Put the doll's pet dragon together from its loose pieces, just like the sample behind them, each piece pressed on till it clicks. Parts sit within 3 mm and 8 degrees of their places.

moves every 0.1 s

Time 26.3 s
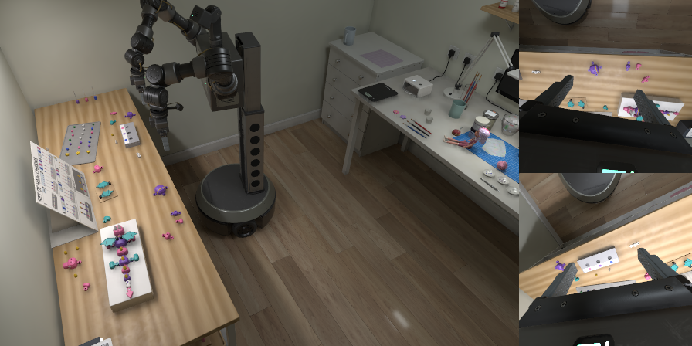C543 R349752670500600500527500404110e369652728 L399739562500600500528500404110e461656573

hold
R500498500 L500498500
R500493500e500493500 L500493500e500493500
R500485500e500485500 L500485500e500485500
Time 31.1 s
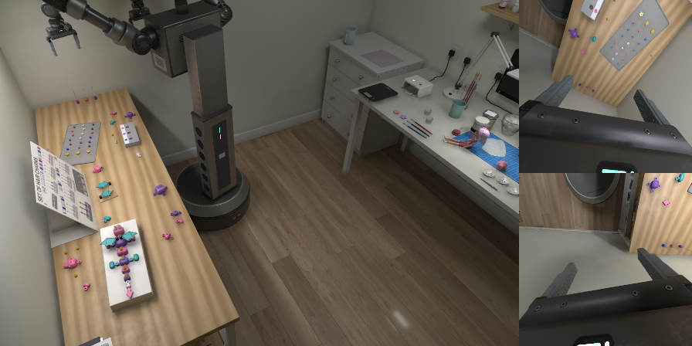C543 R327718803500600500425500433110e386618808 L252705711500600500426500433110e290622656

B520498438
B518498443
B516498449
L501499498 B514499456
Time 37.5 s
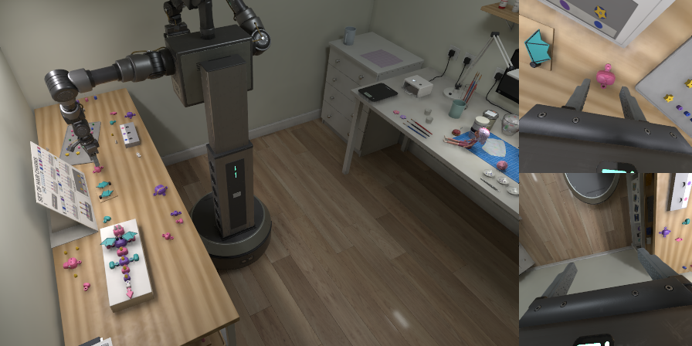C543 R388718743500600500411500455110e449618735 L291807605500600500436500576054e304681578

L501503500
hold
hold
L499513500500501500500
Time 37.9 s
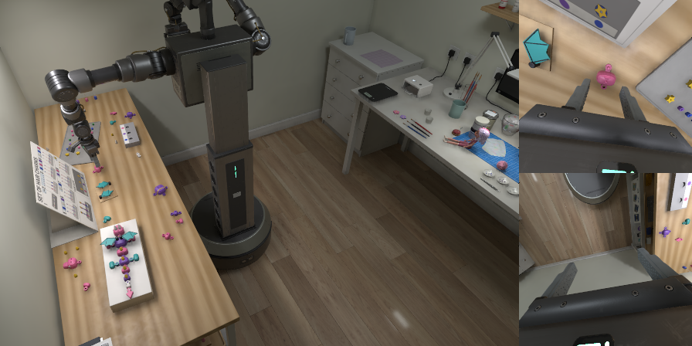C543 R388718743500600500411500455110e449618735 L291807605500600501436499576054e303682578

L498526500
L499528501
L500521501
L501512500
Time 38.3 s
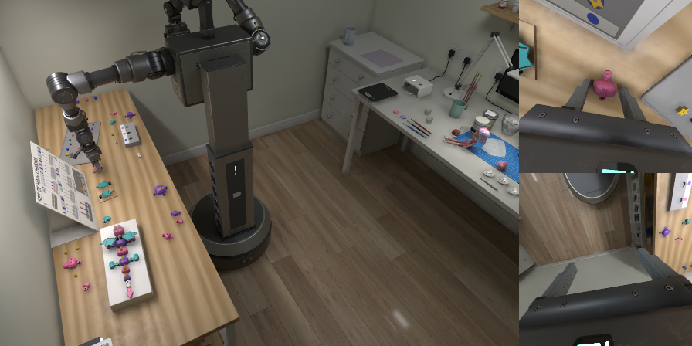C543 R388718744500600500411500455110e449618735 L290818605500600500436500577054e299688585

L501503499500500500460
L501499499500500500460
L500499500500500500460
L500500500500500500460
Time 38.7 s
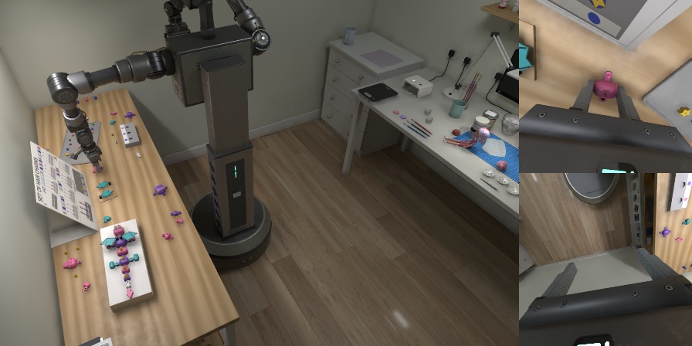C543 R389718743500600500411500455110e449618735 L290818605500600500436500577040e299689586

L500500500500500500490
L500500500500500500490
L500498500500501500490
L501489500500502500500
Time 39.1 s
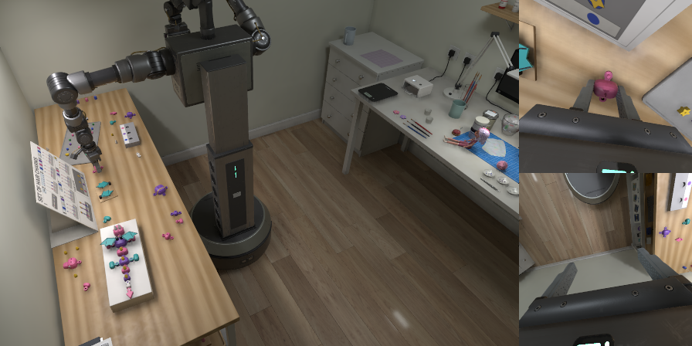C543 R388718743500600500411500455110e449618735 L290817605500600500437500578040e299689586

L503478499500504501500
L513469496500509500500
L524465492500514500500
L537471487500519500500e521474473
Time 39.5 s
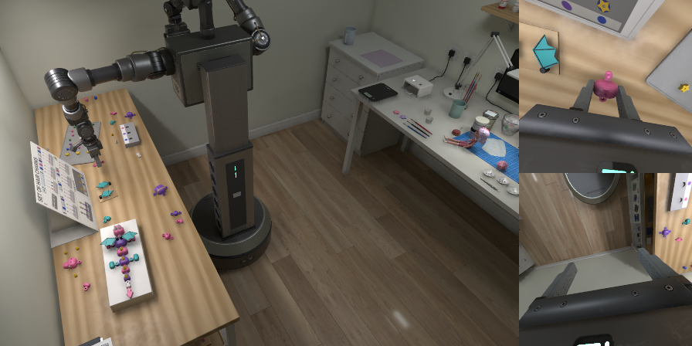C543 R388718743500600500411500455110e449618735 L297805603499600500449499586040e304680577

L545481484500523500500e519481478
L550490482500526500500
L550495481500527499500
L550497482500529499500
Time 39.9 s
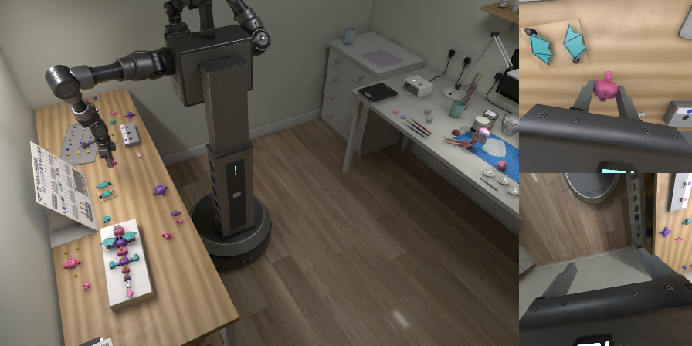C543 R388718743500600500411500455110e449618735 L318801595500600500485500599040e310673570

L550497482500530500500
L544498484500526500500e508501491
L539500486500522500500e506505492
L534501489501521500500e486511514
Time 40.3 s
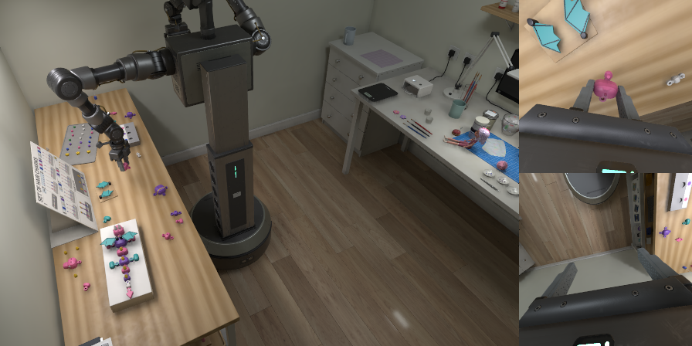C543 R389718743500600500411500455110e449618735 L336800589499600500522500598040e313674567

L528501490501518500500e467518536
L524501491500514500500e466529540
L522502493500512500500e476537532
L522501493500512500500
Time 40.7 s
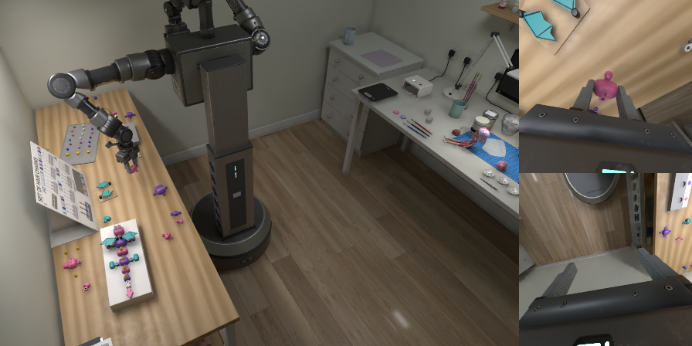C543 R388718744500600500411500455110e449618735 L346801585501600500542500591040e301684581

L528502490500514501500
L535504487500517501500
L540507485500519501500e516576499
L539512486500517501500e527566487
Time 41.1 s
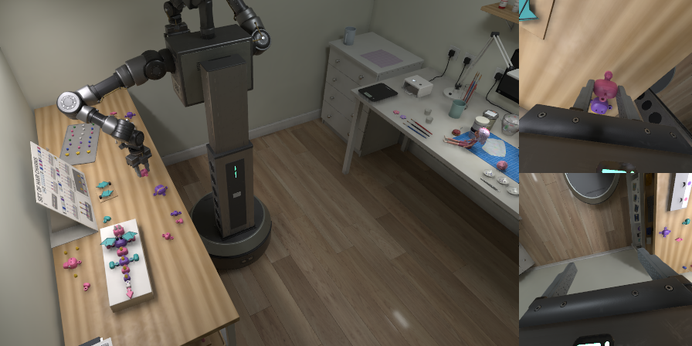C543 R388718744500600500411500455110e449618735 L361803580501600500563500578040e302710586

L534516487500514501500e529548482
L523517492500510501500e521528486
L511514496500506500500e511511493
L503508500
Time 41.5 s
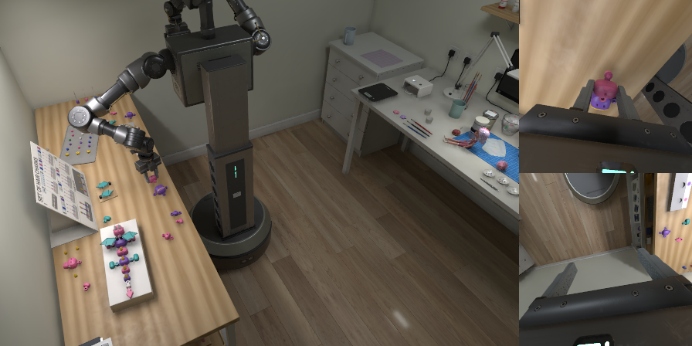C543 R389718743500600500411500455110e449618735 L369809576500600500572500570040e311723580

hold
hold
hold
L502506501500501500500
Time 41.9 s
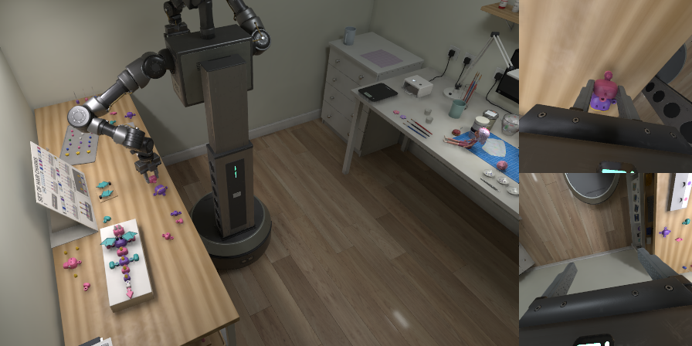C543 R388718743500600500411500455110e449618735 L369809577500600500572500569040e311723580

L502512502500503500500e503502498
L501514502e504500496
L500512500500501500500
L500509500
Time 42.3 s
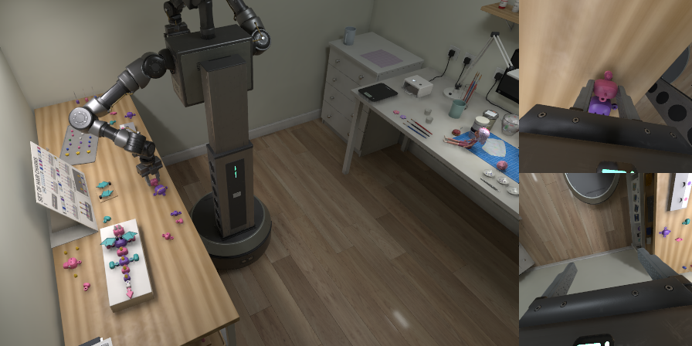C543 R388718743500600500411500455110e449618735 L369815577500600500574500567040e312724580

L500506500e501500499
L500504500e502498497
L500503500e501497497
L501504500e501498497
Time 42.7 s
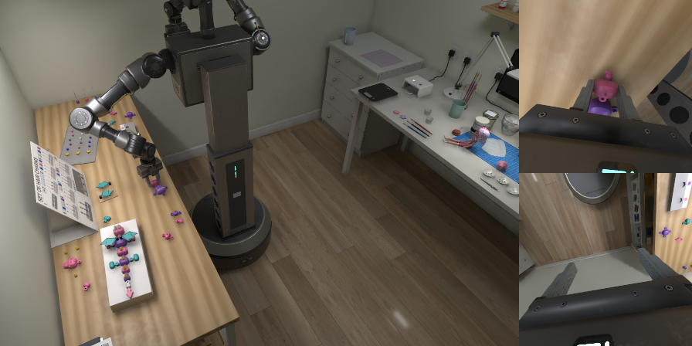C543 R388718743500600500411500455110e449618735 L369817577500600500574500567040e312724579

L500505500e502499498
L500505500
L500506501
L500506501
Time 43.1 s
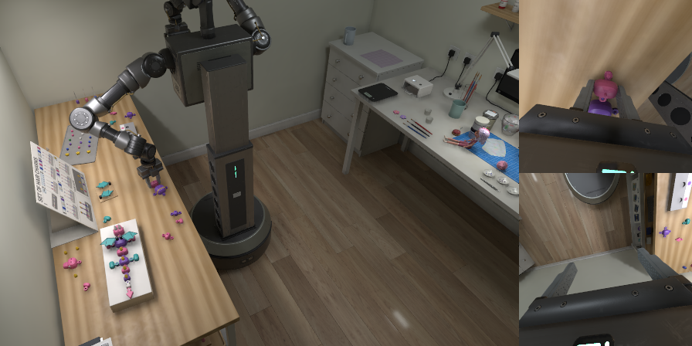C543 R389718744500600500411500455110e449618735 L369818577500600500574500567040e312723578

hold
L500504501
L500501501
L500498501
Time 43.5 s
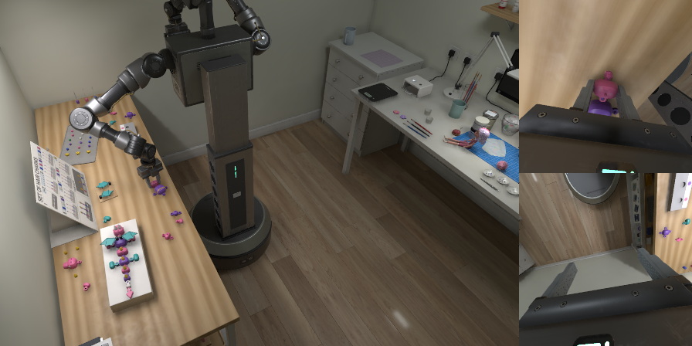C543 R388718743500600500411500455110e449618735 L369818577500600500574500567040e312723578

L500496500
hold
hold
hold
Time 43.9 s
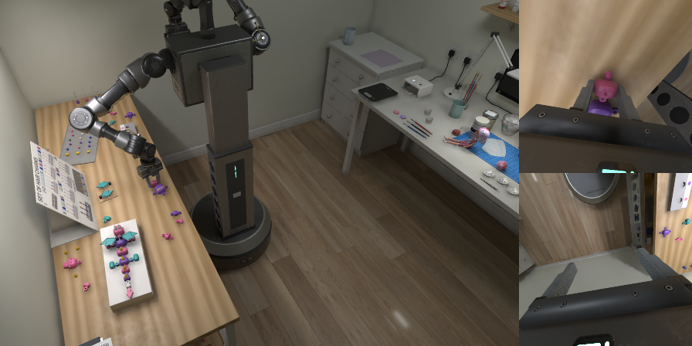C543 R389718743500600500411500455110e449618735 L369817577500600500574500567040e312723578

hold
L500502500
L500503500
L500503501
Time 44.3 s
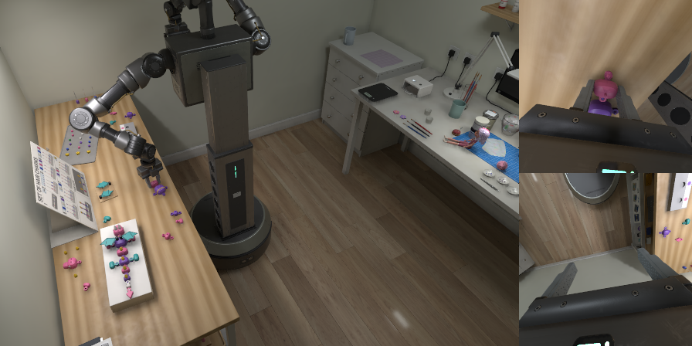C543 R388718743500600500411500455110e449618735 L369818577500600500574500567040e312723578

L500501501500500500510
L501501501500500500509
hold
L500500500
